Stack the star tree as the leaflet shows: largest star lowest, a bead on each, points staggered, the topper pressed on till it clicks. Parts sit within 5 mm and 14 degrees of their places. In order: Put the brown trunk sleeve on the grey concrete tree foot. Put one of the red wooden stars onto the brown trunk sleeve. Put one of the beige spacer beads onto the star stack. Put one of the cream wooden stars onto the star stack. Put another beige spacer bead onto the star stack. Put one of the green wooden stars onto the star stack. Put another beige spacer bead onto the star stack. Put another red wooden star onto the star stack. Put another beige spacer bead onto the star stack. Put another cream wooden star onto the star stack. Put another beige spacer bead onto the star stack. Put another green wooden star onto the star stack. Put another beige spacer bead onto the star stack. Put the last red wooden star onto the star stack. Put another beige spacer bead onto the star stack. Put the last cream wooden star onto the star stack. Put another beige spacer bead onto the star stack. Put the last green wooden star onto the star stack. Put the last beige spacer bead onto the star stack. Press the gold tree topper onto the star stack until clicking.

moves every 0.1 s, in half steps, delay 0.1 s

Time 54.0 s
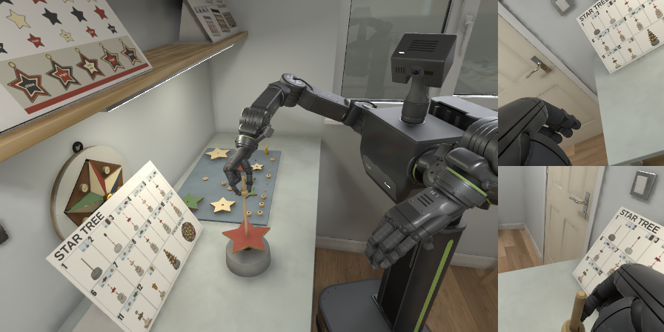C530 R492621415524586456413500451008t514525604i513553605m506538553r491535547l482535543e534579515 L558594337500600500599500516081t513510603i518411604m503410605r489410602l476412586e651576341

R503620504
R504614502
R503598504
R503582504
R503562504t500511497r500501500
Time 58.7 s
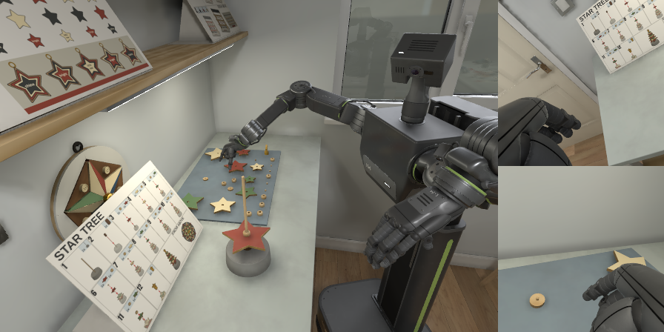C530 R468656529464590476451503587056t513493604i513585605m506536562r491534555l482533550e553596564 L558594337500600500599500516081t513510603i518411604m503410605r489410602l476412586e651576340

R482510593504548497500
R482508593504548500500e483502484
R481508594504546500500e479500480
R480508596504546500500e479506480
R477508606503546499500e476514478
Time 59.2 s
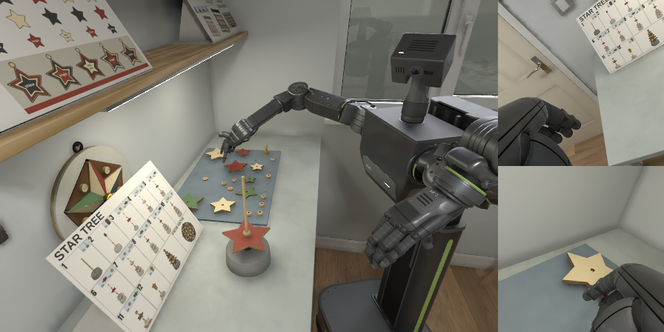C530 R463659551459591493487501599056t513493604i513585605m506536562r491534555l482533550e550598561 L558594337500600500599500516081t513510603i518411604m503410605r489410602l476412586e651576341

R475510614503542499500e475514475
R475510614503532499500e480516478
R477508606503522499500
R481506590502512501500
R486504572
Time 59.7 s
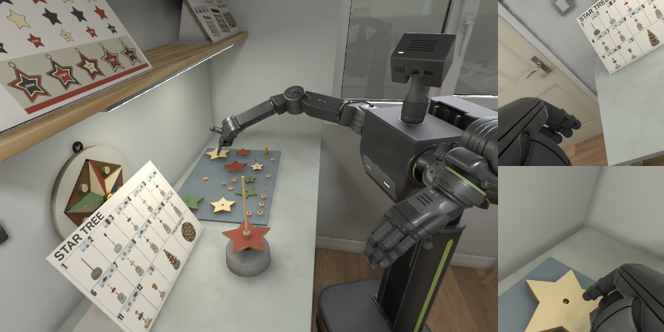C530 R458661574460592503510501600056t513493604i513585605m506536562r491534555l482533550e546601557 L557594337500600500599500516081t513510603i518411604m503410605r489410602l476412586e651576341

R493504546
hold
hold
hold
hold
hold
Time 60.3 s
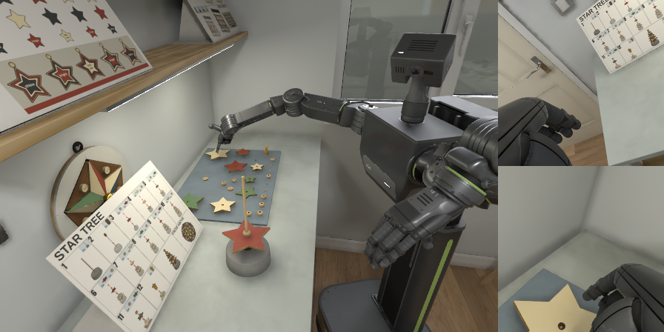C530 R456662580459591504510500599056t513493604i513585605m506536562r491534555l482533550e546603557 L557594337500600500599500516081t513510603i518411604m503410605r489410602l476412586e651576341

hold
R501498498
R500498496500502500500
hold
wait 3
R503508511
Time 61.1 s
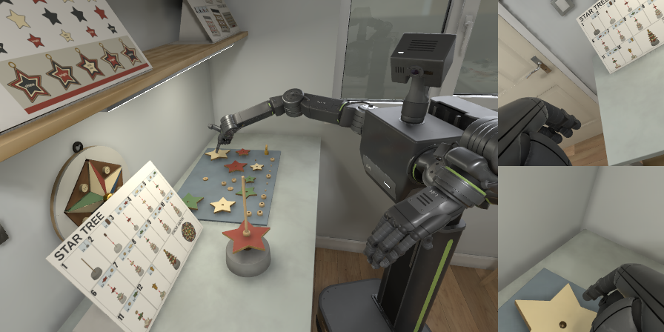C530 R456662579460591504511500599056t513493604i513585605m506536562r491534555l482533550e545603556 L557594337500600500599500516081t513510603i518411604m503410605r489410602l476412586e651576340

R505518521
R506530531
R506536535
R506542531
R504542522
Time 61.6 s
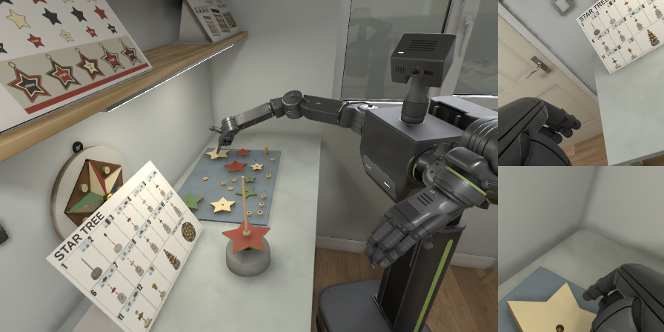C530 R457666584460591504511500599056t513493604i513585605m506536562r491534555l482533550e545605557 L557594337500600500599500516081t513510603i518411604m503410605r489410602l476412586e651576341

R502538513
R503532504
R504520502
hold
hold
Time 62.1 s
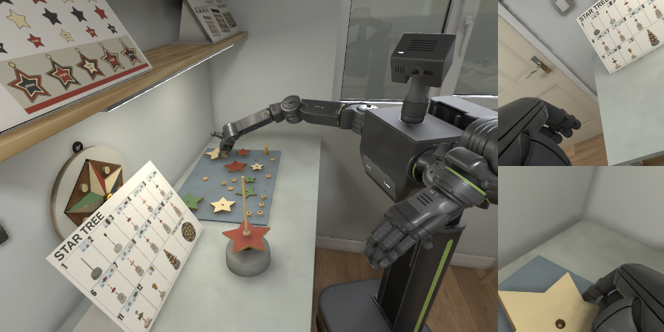C530 R457674586460591504511500599056t513493604i513585605m506536562r491534555l482533550e544610555 L557594337500600500599500516081t513510603i518411604m503410605r489410602l476412586e651576341

hold
Rt500503500i500497500
Rt500506500i500495500
R501498498i500495500
Ri500495500
Rt500505501i500494501
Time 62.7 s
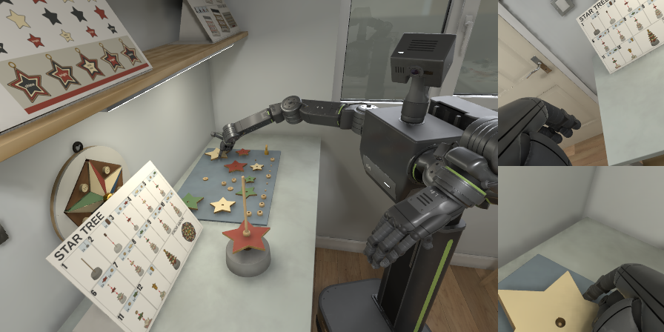C530 R457674586460591504511500599050t513497604i513582605m506536562r491534555l482533550e544610555 L557594337500600500599500516081t513510603i518411604m503410605r489410602l476412586e651576341

Rt500512502i500489502m500500498r500500498l500500498
Rt500518502i500485502m500500497l501500498
Ri501485501r500500498
R503496499i501484501m500500497r500500498l501501498
R502484501t501515501r500500498l501500498
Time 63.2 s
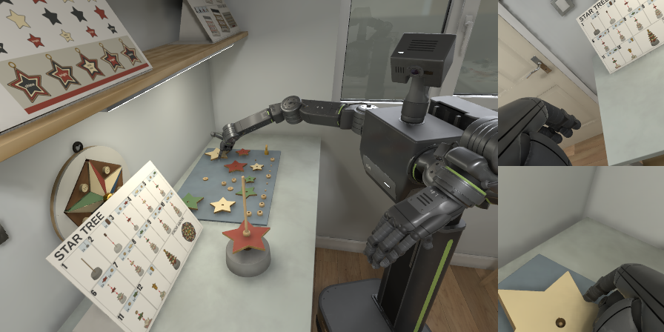C530 R457674586460591504511500599047t512499605i512580606m506536560r492534553l482533548e544610555 L558594337500600500599500516081t513510603i518411604m503410605r489410602l476412586e651576341

R503466499m500500497r500500498l500500498
R505444496
R507428488500498500500m500500497r500500498l500500498
R510418469500496500500
R514416448500492500500
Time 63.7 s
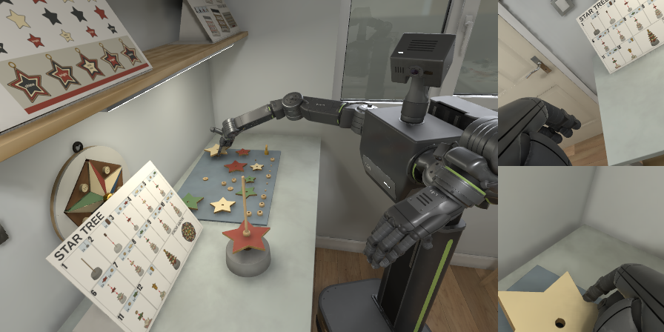C530 R457667586460591504511500599047t512499605i513579606m506536556r492534551l482533546e546606557 L557594337500600500599500516081t513510603i518411604m503410605r489410602l476412586e651576341

R519424422499484502500m500501498r500501498l500501498
R523430401499476502500
R526436387499468502500
R528438379498462499500e528466520
R529438377498456499500r500501499l500501500e524466515
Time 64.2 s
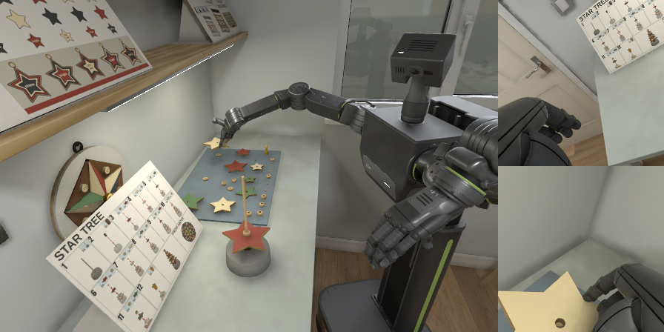C530 R461650566458591498495500600048t513499605i513579606m506537553r492535548l482534543e553596564 L558594337500600500599500516081t513510603i518411604m503410605r489410602l476412586e651576341

R528438375498454499500
R528438375497454501500
R528440375497452501500
R528438375497452501500
R528438375498452499500
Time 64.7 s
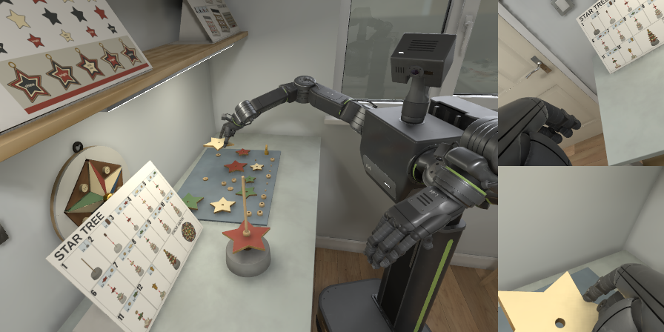C530 R466638542460591486466500594047t513499605i513579606m506537553r492535547l482535543e556591566 L558594337500600500599500516081t513510603i518411604m503410605r489410602l476412586e651576340

R528438375498452499500e496458482
R528438375498452499500e494450477
R528438375497452501500
R528438375497452501500
R527438374497452501500
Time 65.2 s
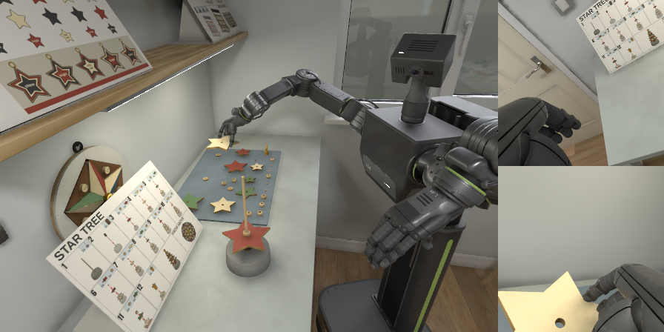C530 R472625515467590473437500577047t513499605i513579606m506537553r492535547l482535543e556583563 L557594337500600500599500516081t513510603i518411604m503410605r489410602l476412586e651576340

R527438374497454501500
R527438374497452501500e480464457
R527438374497452501500e480462453
R527438374497452501500
R528438375497452501500t502516501r499501500
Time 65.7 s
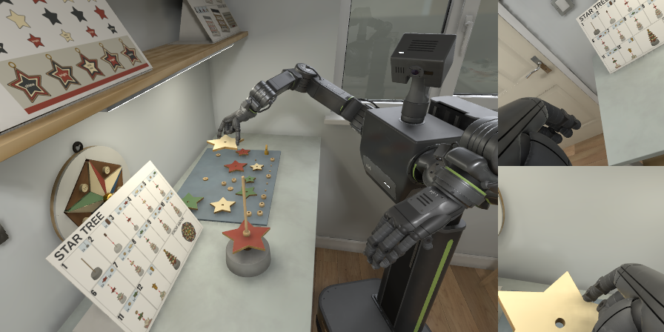C530 R478612488478590462414501552047t513499605i513579606m506537553r492535547l482535543e552576555 L557594337500600500599500516081t513510603i518411604m503410605r489410602l476412586e651576340

R527438374497452501500
R527440374497452501500
R528442372497452501500
R529448370497454501500e473476424
R529454366497458501500e469484418
